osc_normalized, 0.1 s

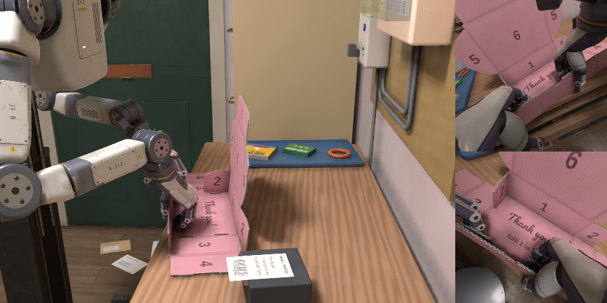R 313 -65 789, -36 13 -92, 92 24 -32, 13, tips 15 30 125, 21 60 124, 5 56 122, -12 55 120, -28 61 110. L 260 62 818, 1 -25 -97, -100 -2 0, 61, tips 15 -9 125, 21 -86 125, 4 -84 125, -13 -85 122, -27 -87 109. Base. Camera 564 -1086 1331, -10 94 -34, 99 10 -2

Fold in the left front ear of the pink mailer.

[0.000, 0.000, 0.000, 0.000, 0.000, 0.000, 0.66, 0.000, 0.000, 0.000, 0.000, 0.000, 0.000, 0.000, 0.000, 0.000, 0.000, 0.000, 0.000, 0.000, 0.000, 0.000, 0.048, 0.080, 0.007, 0.000, 0.000, 0.000, -0.22, 0.000, 0.000, 0.000, -0.002, 0.006, 0.000, 0.000, 0.000, 0.000, 0.000, 0.000, 0.000, 0.000, 0.000, 0.000, 0.000, 0.000, 0.000]
